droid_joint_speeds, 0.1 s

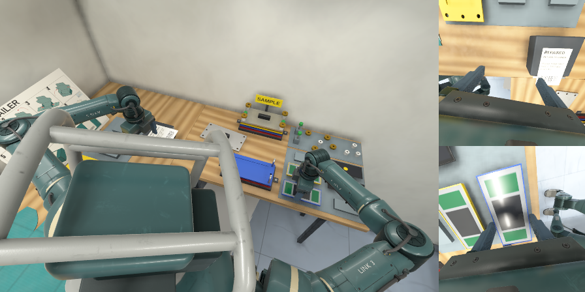R joints 89 45 -103 89 -90 76 -52, 507 -244 879, 0 0 -100, -99 -11 0, 71. L joints 123 78 -119 115 -83 90 -60, 381 372 998, 0 0 -100, 100 -9 0, 110. Torso joints 391. Base. Camera -7 -118 1654, 58 25 -77, 42 -91 2

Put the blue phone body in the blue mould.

[0.22, 0.04, 0.09, 0.13, 0.12, 0.26, 0.06, 0.40, 0.00, 0.02, 0.00, 0.01, 0.00, 0.00, 0.00, 0.00, 0.001, 0.000, 0.000, 0.00]
